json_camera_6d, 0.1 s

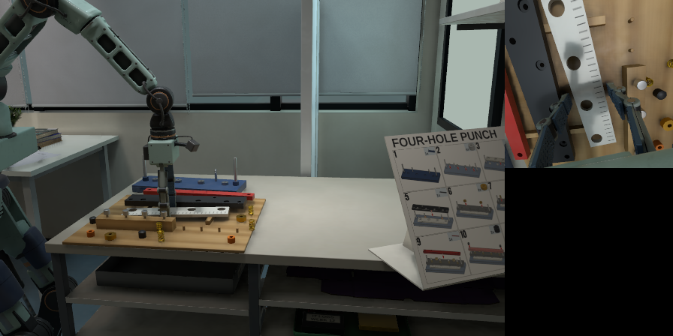R -224 100 1222, 2 97 25, -2 25 -97, 69. Base. Camera 439, -2 -97 -25
{"arm": {"position": [-0.224, 0.100, 1.222], "rotation": [1.000, -0.014, -0.025, -0.021, 0.255, -0.967], "gripper": 0.069}, "base": [0.000, 0.000, 0.000]}

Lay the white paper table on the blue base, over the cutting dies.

{"arm": {"position": [-0.225, 0.100, 1.222], "rotation": [1.000, -0.014, -0.026, -0.021, 0.255, -0.967], "gripper": 0.029}, "base": [0.000, 0.000, 0.000]}
